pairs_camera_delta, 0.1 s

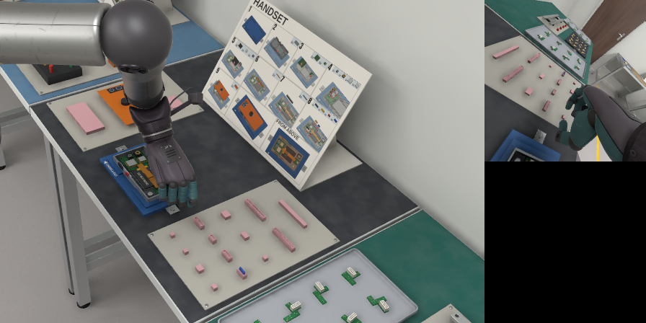R -127 78 1306, -8 76 64, 57 57 -60, 13, tips 17 27 106, 18 67 107, 6 43 74, -10 40 66, -22 39 59. Base. Camera 979, 7 -76 -64

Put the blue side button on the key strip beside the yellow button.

position x=+50 y=+39 z=-33 rotation rx=-0.1 ry=+0.1 rz=-0.2 grip=-1 thumb thumb_x=+0 thumb_y=+0 thumb_z=+0 index index_x=+0 index_y=+0 index_z=+0 middle middle_x=+0 middle_y=+0 middle_z=-1 ring ring_x=+0 ring_y=+0 ring_z=+0 little little_x=+0 little_y=+0 little_z=+0 | base forward=+0 left=+0 turn_left=+0.0
